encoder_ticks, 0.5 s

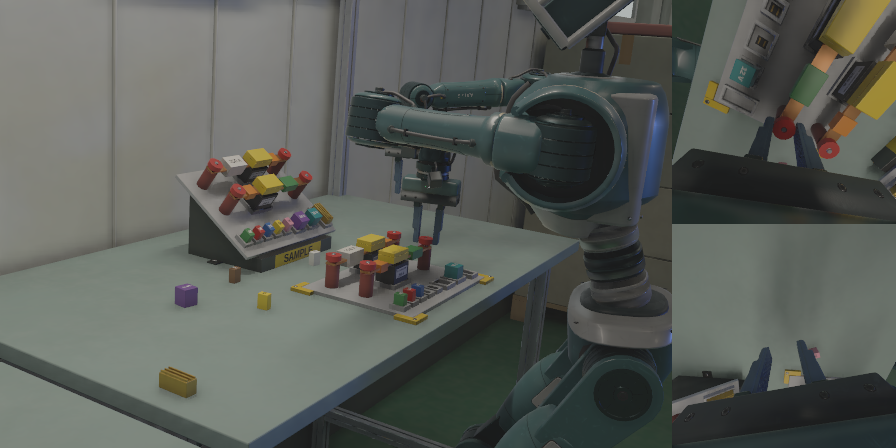R joints 110 73 -112 114 -86 86 -55, 399 -347 127, 0 0 -100, -100 -7 0, 36. L joints 92 -11 -99 91 -89 81 -165, 305 -143 74, 0 1 -100, 100 3 0, 28. Torso joints 370. Base. Camera -12 1431 480, 30 -92 -24, -94 -32 7
3303,2879,777,3340,1072,3025,1427,36,3091,1917,921,3088,1039,2972,167,28,370,0,0,2048

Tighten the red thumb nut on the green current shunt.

3303,2879,777,3340,1072,3025,1427,36,3093,1917,924,3088,1042,2974,203,44,370,0,0,2048
